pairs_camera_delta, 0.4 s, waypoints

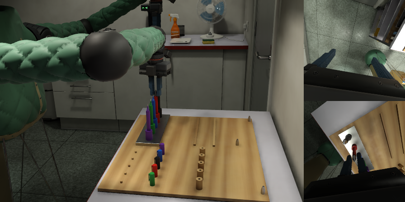R 15 -33 1307, 4 94 33, 91 11 -41, 17. L 27 -388 1786, 4 94 33, -18 34 -93, 110. Base. Camera 555, -4 -94 -34

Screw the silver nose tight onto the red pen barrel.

R: position x=+0 y=+0 z=+0 rotation rx=-1.9 ry=-48.2 rz=-17.5 | L: position x=+0 y=+0 z=+0 rotation rx=+0.0 ry=+0.0 rz=+0.0 | base forward=+0 left=+0 turn_left=+0.0
